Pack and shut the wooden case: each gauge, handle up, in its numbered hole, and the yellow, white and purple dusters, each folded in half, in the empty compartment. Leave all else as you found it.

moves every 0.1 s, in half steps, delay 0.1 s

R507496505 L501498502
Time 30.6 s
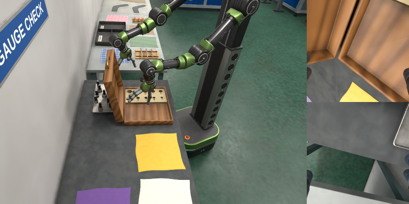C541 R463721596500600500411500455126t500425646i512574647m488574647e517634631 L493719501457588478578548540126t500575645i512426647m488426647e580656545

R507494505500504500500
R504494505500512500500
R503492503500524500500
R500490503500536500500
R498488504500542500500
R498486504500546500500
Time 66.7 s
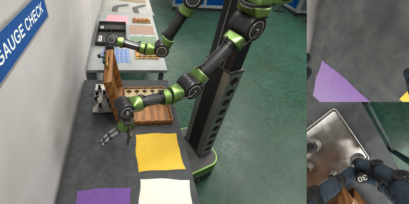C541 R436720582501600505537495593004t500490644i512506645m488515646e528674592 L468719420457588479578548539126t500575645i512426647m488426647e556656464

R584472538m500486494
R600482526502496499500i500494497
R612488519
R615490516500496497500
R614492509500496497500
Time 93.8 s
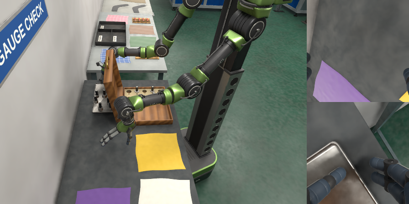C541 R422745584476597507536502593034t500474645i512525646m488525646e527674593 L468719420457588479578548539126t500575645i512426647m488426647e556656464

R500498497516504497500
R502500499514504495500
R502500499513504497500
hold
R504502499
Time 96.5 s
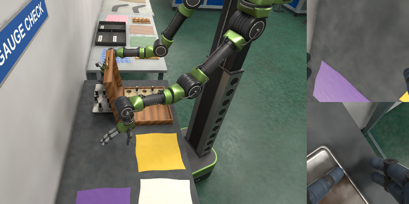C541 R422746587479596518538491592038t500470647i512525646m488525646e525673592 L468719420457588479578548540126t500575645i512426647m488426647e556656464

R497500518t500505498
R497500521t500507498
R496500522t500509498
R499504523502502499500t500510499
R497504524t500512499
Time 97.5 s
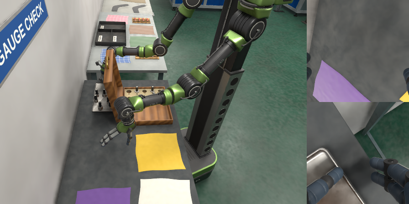C541 R421746589479596517538492592036t500472646i512525646m488525646e524673593 L468719420457588479578548540126t500575645i512426647m488426647e556656464

hold
Rt500513497
hold
R504502507
R504504505503502500500
R504504499
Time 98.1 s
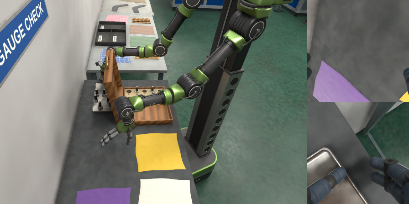C541 R421746589479596517538492592033t500475646i512525646m488525646e524673593 L468719420457588479578548540126t500575645i512426647m488426647e556656464

R505504496
R505504493t500510497
R506506495t500508498
R506508498t500505498
R506508500t500503499
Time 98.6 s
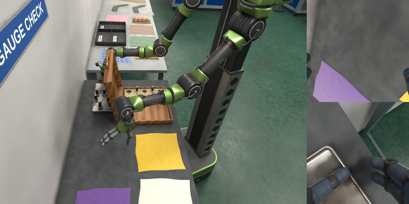C541 R421746587479596518538491592027t500480644i512525646m488525646e525673592 L468719420457588479578548539126t500575645i512426647m488426647e556656464

R504508502t500501500
Rt500499500
Rt500498501
Rt500496501
Rt500496502
R503504503t500495502
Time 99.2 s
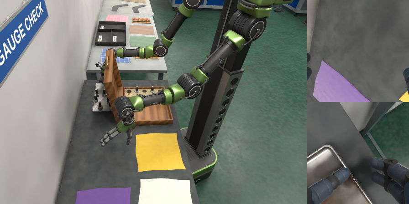C541 R421747587479596518538491592030t500478644i512525646m488525646e525673592 L468719420457588479578548539126t500575645i512426647m488426647e556656464

R501502507
R501504513t500495502
R500504516t500495501
R499504517t500496501
R497506518t500497501
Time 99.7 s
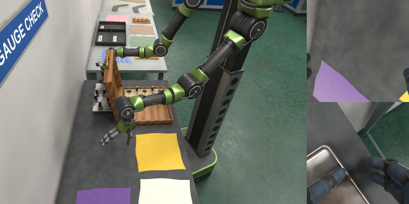C541 R422747589479596518538492592035t500473645i512525646m488525646e525673592 L468719419457588479578548540126t500575645i512426647m488426647e556656464

R496506520
R496506522t500500501
R494506524t500502501
R494506527t500504500
R494508527t500507500
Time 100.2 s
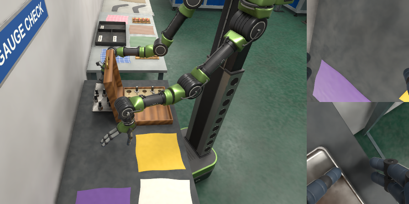C541 R422746590479596517537492592042t500466647i512525646m488525646e524672593 L469719419457588479578548540126t500575645i512426647m488426647e556656464

R494508529t500509499
R494508529t500512499
R495508531t500514498
R497510530t500515498
R497510530t500517498
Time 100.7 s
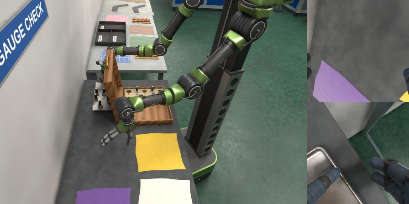C541 R421746594478596516537493592042t500466647i512525646m488525646e524672594 L468719419457588479578548540126t500575645i512426647m488426647e556656464

R497508530t500518497
R498508528t500518497
R498508528t500517496
R500508527t500515496
R500506524t500514497
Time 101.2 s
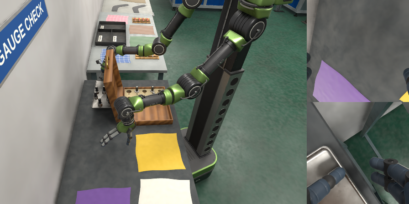C541 R420747597479596517538492592033t500475645i512525646m488525646e523672595 L468719419457588479578548540126t500575645i512426647m488426647e556656464

R502504520
Rt500511498
hold
Rt500510498
Rt500509498
hold
R501504513t500508498
R500504518
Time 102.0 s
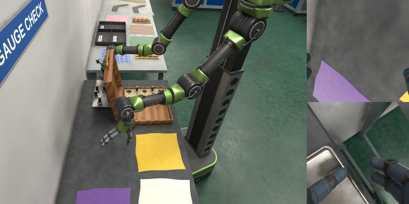C541 R420747598479596517538492592032t500476645i512525646m488525646e522671596 L468719419457588479578548540126t500575645i512426647m488426647e556656464

R500504521t500507498
R498504525
R498506525
R498506525t500508498
R498504525
